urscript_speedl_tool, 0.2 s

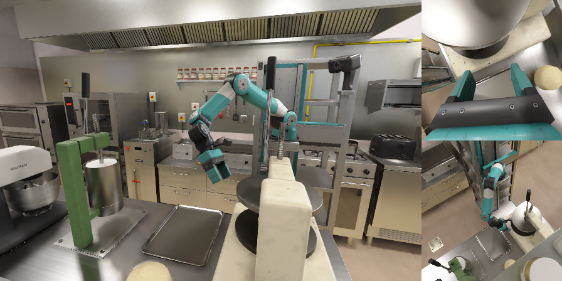R 40 312 705, 45 79 -42, -51 -16 -85, 70. Camera 592, 0 24 97, 100 0 0

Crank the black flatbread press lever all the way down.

speedl(in_tool([0.118, 0.069, -0.177, -0.15, -0.60, -0.28]), a=5)
rq_move(66)
